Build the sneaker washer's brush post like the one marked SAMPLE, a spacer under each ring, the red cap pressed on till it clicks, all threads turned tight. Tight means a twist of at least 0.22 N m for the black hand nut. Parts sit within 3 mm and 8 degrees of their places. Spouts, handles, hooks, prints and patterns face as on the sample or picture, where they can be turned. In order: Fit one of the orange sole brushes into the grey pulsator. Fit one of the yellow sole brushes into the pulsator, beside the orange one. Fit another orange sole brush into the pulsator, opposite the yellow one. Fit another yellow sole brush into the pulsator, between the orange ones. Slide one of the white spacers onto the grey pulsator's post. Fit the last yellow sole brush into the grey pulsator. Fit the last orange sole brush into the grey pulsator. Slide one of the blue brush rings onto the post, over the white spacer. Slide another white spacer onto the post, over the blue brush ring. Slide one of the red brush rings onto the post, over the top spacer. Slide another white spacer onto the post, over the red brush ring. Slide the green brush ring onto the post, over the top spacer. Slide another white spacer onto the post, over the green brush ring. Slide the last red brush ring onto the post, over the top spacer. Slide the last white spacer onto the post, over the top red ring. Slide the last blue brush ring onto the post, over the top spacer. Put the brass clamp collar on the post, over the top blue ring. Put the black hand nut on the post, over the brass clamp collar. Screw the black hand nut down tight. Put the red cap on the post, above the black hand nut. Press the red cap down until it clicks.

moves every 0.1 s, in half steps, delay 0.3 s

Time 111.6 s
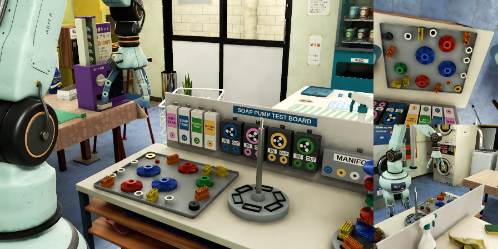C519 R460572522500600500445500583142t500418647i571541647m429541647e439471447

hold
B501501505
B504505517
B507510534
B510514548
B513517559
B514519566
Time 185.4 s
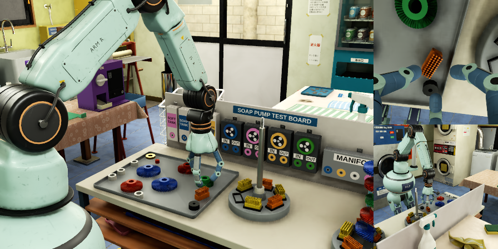C519 R510635513504600496562494422043t500471646i525515647m475514647e473500483

R500518500
R500510500
hold
hold
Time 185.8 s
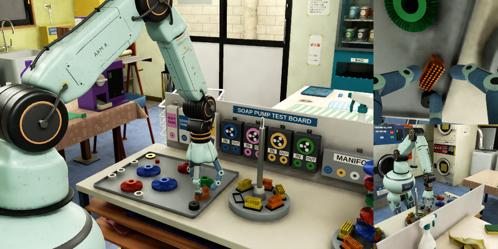C519 R510642513504600495562493422043t500471646i525515647m475514647e475505485

Rt500505500i495497500m506497500
Rt500511500i490494500m510494500
Rt500509500i492495500m507496500
Rt500504499i495497498m506497498
R500498500t500504498i495497497m506496497
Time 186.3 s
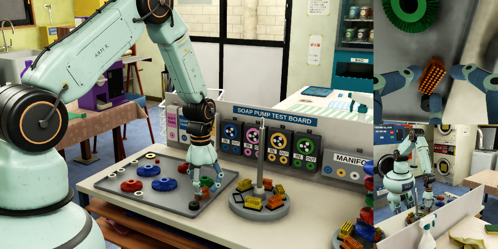C519 R510644513504600495562493422040t500472646i524514647m476514647e475506486

R500486500t500506498i493495497m508495497
R500472500i495496498m505496498
R500454500500496500500t500507498i497496499
R506440497501486501500
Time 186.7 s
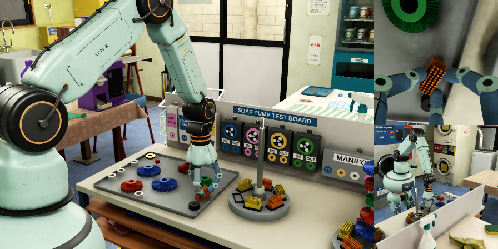C519 R510643513504600495562493422025t500478647i517511646m484511646e475505486

R525440489500462503500t500506498i497497499m504496498
R548450481501436504500
R564472475501422504500
R572490470500420503500
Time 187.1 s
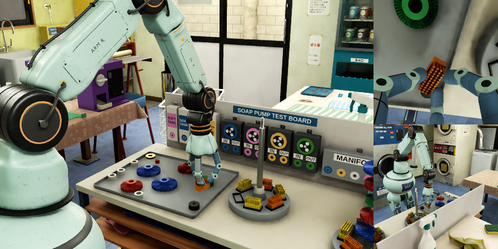C519 R511636513505600495564493424022t500478647i515510645m486510646e472499482

R575500467501424501500
R570504467501434501500
R555506472501454501500
R539506481500476500500
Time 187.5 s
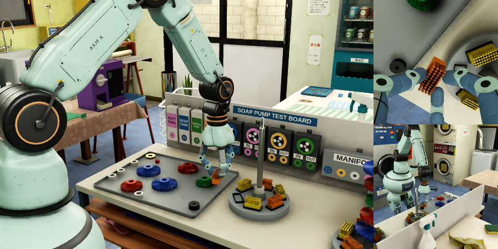C519 R524627507504600498595496470021t500478647i514510646m487510646e476497475

R520504490501490499500i498496498m502496498
hold
hold
hold
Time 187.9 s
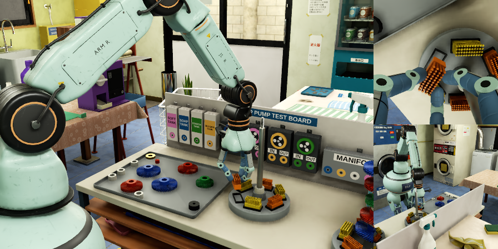C519 R536628501503600500600497505021t500478647i514510646m487510646e483501472

R499520501499500501500
R498538504500500503500
R498538504
R500526500
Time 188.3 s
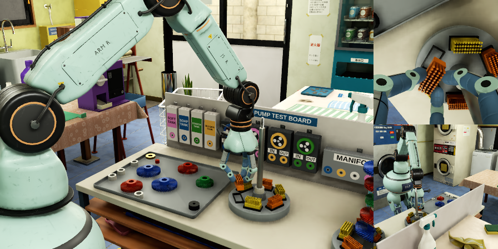C519 R537628500503600501600497507021t500478647i514510645m487510645e483501471

R500518500i498496499m501495499
R500512500
R500510500i498497499m503496499
R500508500
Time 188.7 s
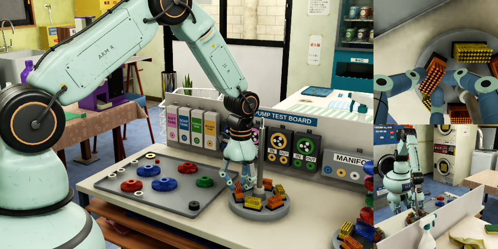C519 R537635501502600501600498507021t500478647i514510645m487510645e486506473

R500506500
hold
hold
R500502500t500503499i499498499m501498499
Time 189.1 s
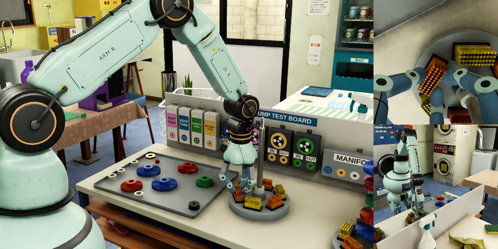C519 R537637501502600501600498507021t500478647i514510645m487510646e487507474

R500498500t500499500i500500501m499500500
R500490500t500498500i502501500m498501500
R499480501t500496500i504502500m496502500
R497476500t500496500i504502500m496502500
R493480498499500501500t500507499i500498501m499498501
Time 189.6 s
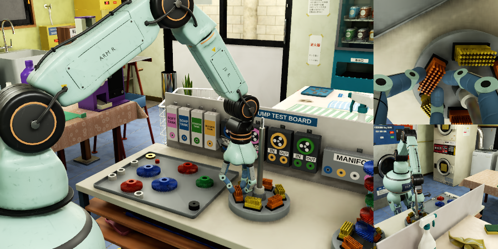C519 R537637501502600501600498507023t500477647i514511646m487510646e487507474

R489490499t500509497i495495498m505495498
R483498499500500503500t500505500i499498501m501497501
R486504499500500503500t500505498i495496498m505496498
R492506500t500512495i487492493m513492493
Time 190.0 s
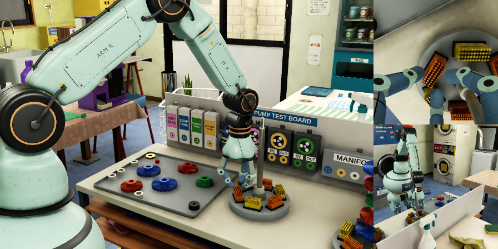C519 R536632501502600500600498506025t500478647i517511646m484510646e485504473

R499512499499500501500t500503499i497498499m503498499
R501518499t500506498i492496496m508496496
R503518500t500494504i508505505m492505505
R501514501m492506504
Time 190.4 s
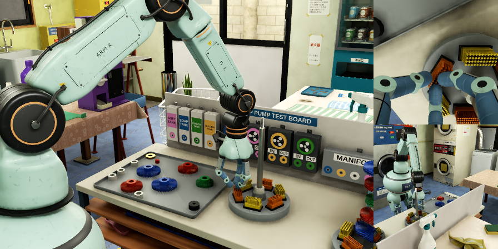C519 R533633501500600500600500506003t500488643i508504642m493504642e484503473

R500516500i510506506m489507506
R499516499i511506505m489507505
Rt500499500i513506506m487507506
Ri514507507m486508507
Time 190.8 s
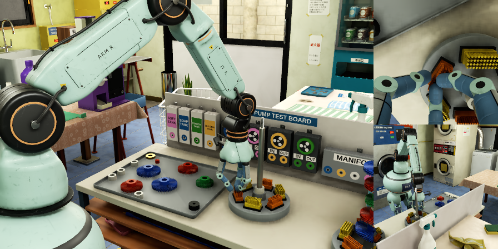C519 R534636501500600500600500506007t500484646i508505643m492505643e486505474

R500508500i515507507m485508507
R500498500t500498500i518509507m483510507
R500488500i518509506m483509506
R500482500i514507504m486508504
R500486500t500499500i503502500m497501500
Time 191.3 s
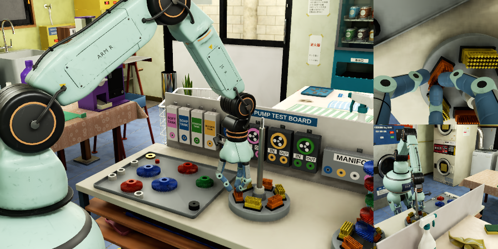C519 R533635501500600500600500506013t500483647i511507644m489507644e485505474

Ri493496498m507496498
Ri490495497m509494497
Rm508496498
R500498500m504498498
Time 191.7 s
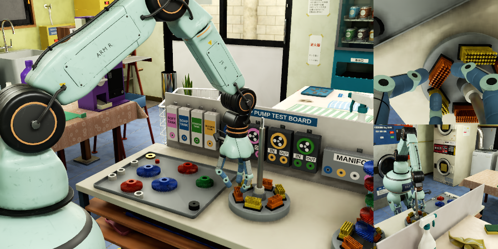C519 R533632501500600500600500506039t500481647i527515650m473516650e484503473

R499492501i498499499m502499499
R494486503t500494500i504502499m496502499
R485490508t500482500i515509500m485509500
R475494514t500472500i525514500m475514500
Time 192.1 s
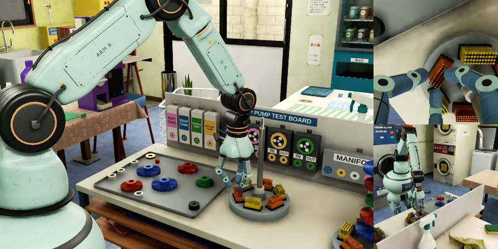C519 R533632501500600500600500507025t500480647i518510647m482510647e484503473

R466498519500502500500t500466500i531518500m469518500
R462498524500506500500t500475500m476514500
R458496525500508500500i514508499
R455498525500508500500
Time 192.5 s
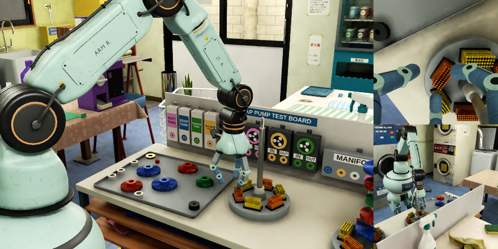C519 R530630503500600500600500507055t500463647i530517647m470518647e482501473

R455498527500510500500
R455498527499512501500
R456498526500512500500
R456500526501512501500
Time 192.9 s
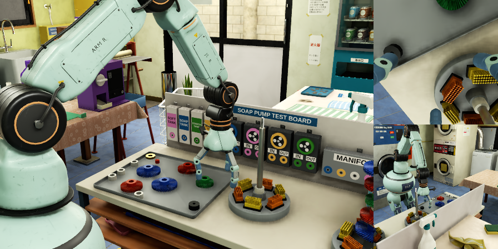C519 R521630508500600500600500501107t500439647i553530647m447531647e477498476

R455500527501512501500
R455500527500512500500
R455500527500514500500
R455502527500514500500
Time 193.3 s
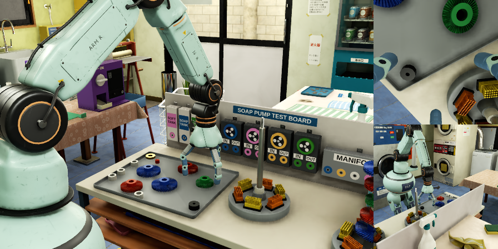C519 R511629514500600500600500492108t500438647i554531646m446531647e472496480

R455502525500514500500
R456502526501514501500
R455502527501512501500
R455502527500512500500
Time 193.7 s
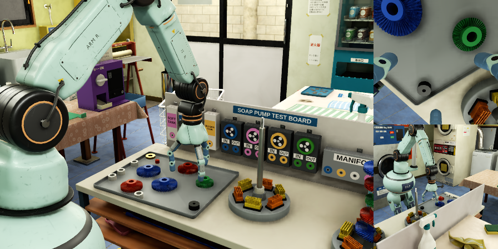C519 R501629520500600500598500482108t500438647i554531646m446531647e467495483

R456502526500512500500
R455504527500512500500
R453504526500512500500
R456504526500512500500
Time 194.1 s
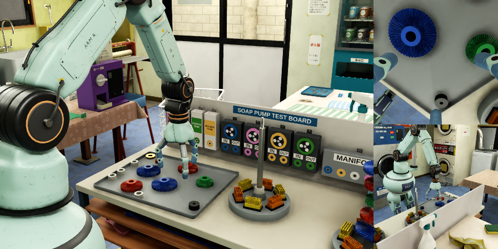C519 R491630527500600500596500472108t500438647i554531646m446531647e462495486

R456504526500510500500
R458506525501510501500
R468512521501508501500
R477520516500506500500
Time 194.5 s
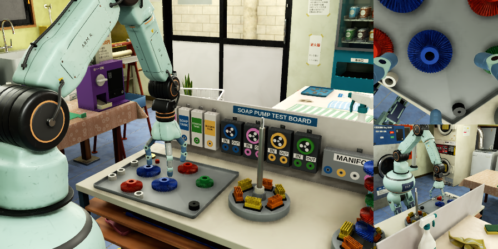C519 R481630533500600500593500463108t500438647i554531646m446531647e457495490

R485524511500504500500
R491522505
R496516501
R500512500
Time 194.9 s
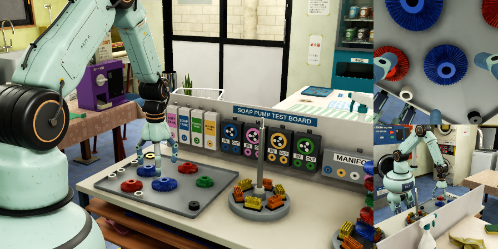C519 R474633537500600500590500457108t500438647i554531646m446531647e453497494

hold
hold
hold
R500518500
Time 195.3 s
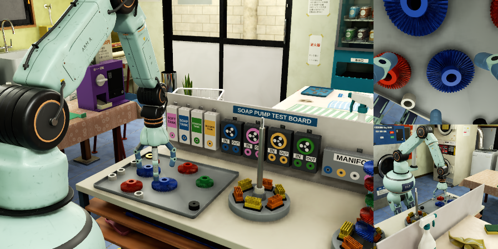C519 R473637538500600500590500457108t500438647i554531646m446531647e454500496

R500536500500502500500
R500540500
R501534501
R500528500
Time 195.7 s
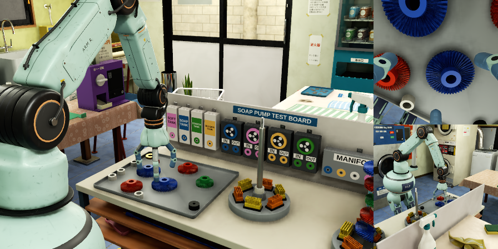C519 R473639538500600500590500457108t500438647i554531646m446531647e454501497

R500518500
R500510500
hold
hold
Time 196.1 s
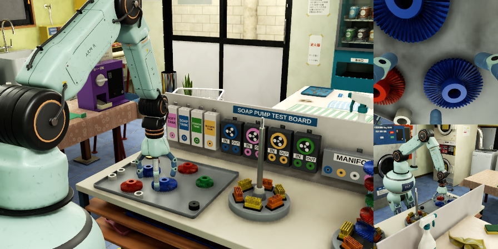C519 R473647538500600500590500456108t500438647i554531646m446531647e456507500

hold
Rt500506499i495497500m503498499
hold
Ri495497500m504498500
Ri496498500m505497500
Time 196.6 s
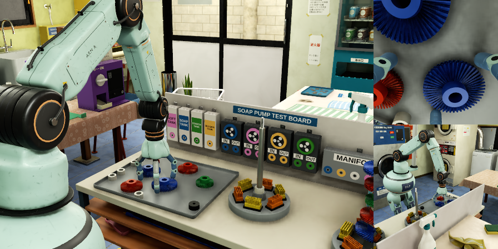C519 R473648538500600500590500456108t500438647i554531646m446531647e456508501

hold
Rt500497500m501499500
Rt500501500i494497500m505498500
Rt500503501i492495500m507496500
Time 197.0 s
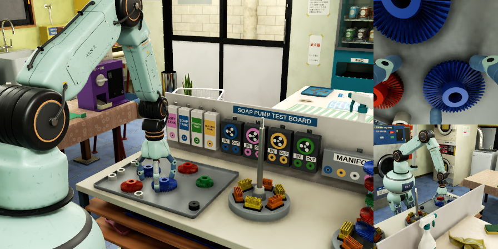C519 R473648538500600500590500456096t500444646i548528646m451528646e456508501

Rt500506501i490495500m509495500
Rt500505500m509496500
R500492500
R500478500t500498500i500503500m502502500
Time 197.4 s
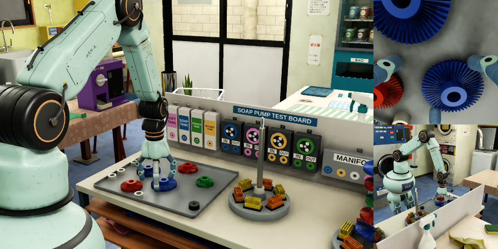C519 R473648538500600500590500456092t500445647i547525646m452526646e456508501

R501458499i500504500m502503500
R501438499i500504500m503503500
R512420495m503502500
R529402487i498501500m503501500
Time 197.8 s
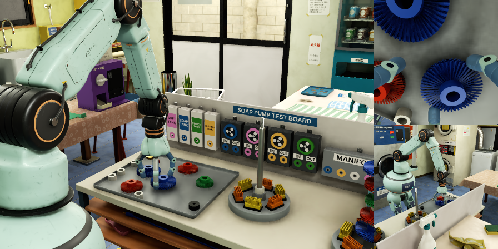C519 R473645538500600500590500456091t500448647i547525647m452526647e456506500

R545396478
R555398475i497500500m503500500
R561402472i496499500m503499500
R564404472
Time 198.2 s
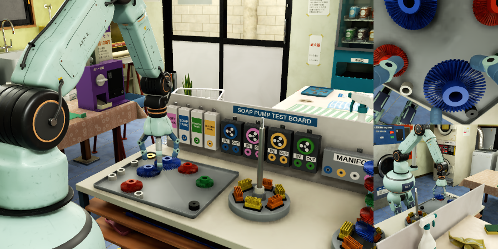C519 R476628537500600501590500456094t500446647i549528647m453528646e453494491

R565404474
R564406472i495499500
R568406471i495498500m504499500
R571408468i495498500m504498500
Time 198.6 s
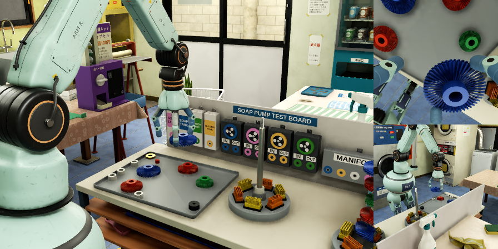C519 R491603530500600501590500456094t500446647i548528647m453528646e454483477

R577418466i495498500
R585432463
R596454460i495498500m505499500
R603484456
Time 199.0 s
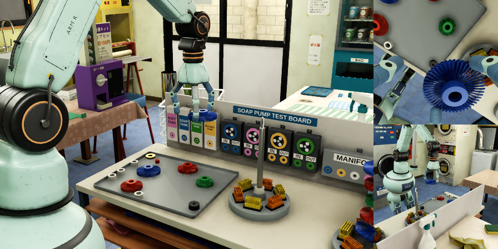C519 R506582523500600501590500456093t500446647i548528647m452527646e454477467

R606502453i494499500m506499500
R603506456i494499500
R585504463
R558504475
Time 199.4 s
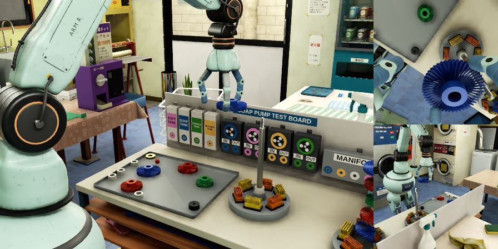C519 R528575513500600500590500456093t500446647i547527647m452527646e461479464

R533502486i494499500m507498500
R512500495
hold
Ri493499500m507499500
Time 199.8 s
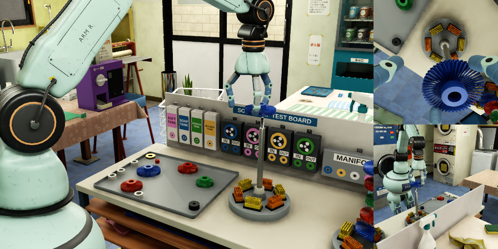C519 R544575505500600500590500456093t500446647i547527647m452527647e472485464

hold
hold
R501514499
R501528499m508499500
R501538499501502501500
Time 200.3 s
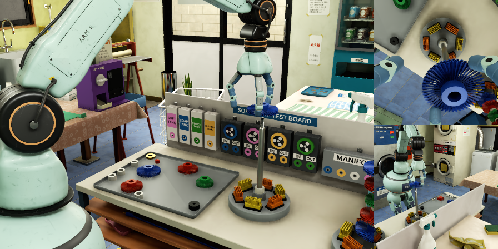C519 R545575505500600500590500456093t500446647i547527647m453527647e472486464

R500540500i492499500
R500534500500500500500
R500522500m508499500
R500516500
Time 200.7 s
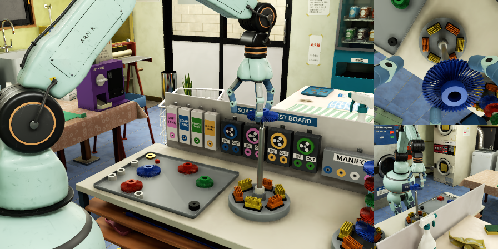C519 R545581505500600500590500456092t500446647i547527647m453527647e474487464

R500514500
R500518500499500499500
R499524501497500494500m509499500
R499534501495500488500i491499500
